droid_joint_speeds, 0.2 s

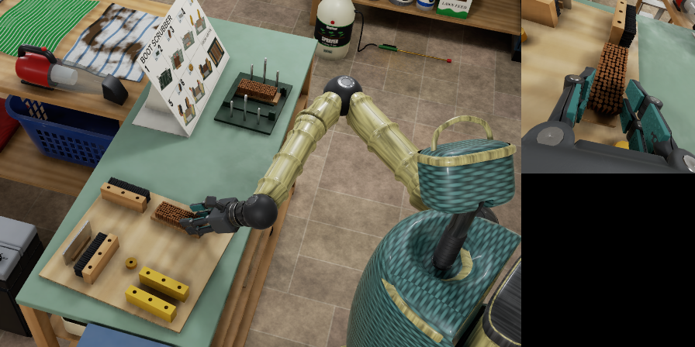R joints 94 22 88 128 39 88 92, 652 138 55, 77 22 -60, 27 -96 0, 45. Torso joints 491. Camera -99 867 1417, 40 -53 -75, -76 -65 5

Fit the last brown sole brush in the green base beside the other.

[0.01, -0.01, -0.01, -0.01, 0.03, 0.02, -0.02, 0.68, 0.000]
